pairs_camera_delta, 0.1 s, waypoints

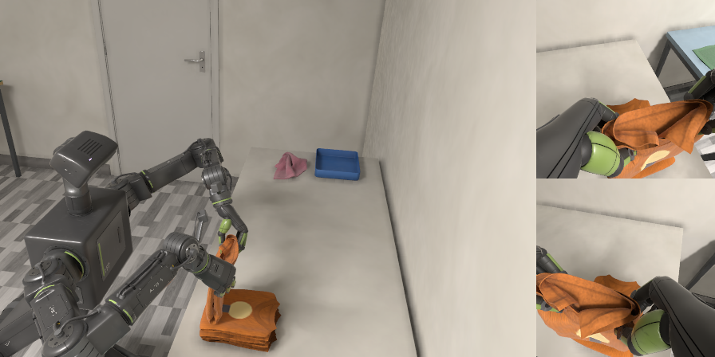R -135 265 1219, -20 44 88, 94 33 5, 4, tips 16 40 123, 21 58 125, 4 59 125, -13 54 122, -28 55 109. L -121 214 1316, -33 94 -8, -94 -33 -6, 2, tips 16 -40 123, 21 -58 125, 4 -57 125, -13 -53 122, -28 -53 109. Base. Camera 1827, 4 -88 -47

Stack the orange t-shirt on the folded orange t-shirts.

R: position x=+0 y=+5 z=+2 rotation rx=+0.1 ry=-0.4 rz=+0.8 grip=-4 thumb thumb_x=+2 thumb_y=+19 thumb_z=-8 index index_x=-1 index_y=-10 index_z=-4 middle middle_x=+0 middle_y=-4 middle_z=-2 ring ring_x=+0 ring_y=+0 ring_z=+0 little little_x=+0 little_y=+0 little_z=+0 | L: position x=-1 y=+5 z=+3 rotation rx=+0.1 ry=-0.5 rz=+0.9 grip=-2 thumb thumb_x=+1 thumb_y=-19 thumb_z=-8 index index_x=-1 index_y=+13 index_z=-5 middle middle_x=+0 middle_y=+6 middle_z=-2 ring ring_x=+0 ring_y=+1 ring_z=+0 little little_x=+0 little_y=-1 little_z=+0 | base forward=+0 left=+0 turn_left=+0.0
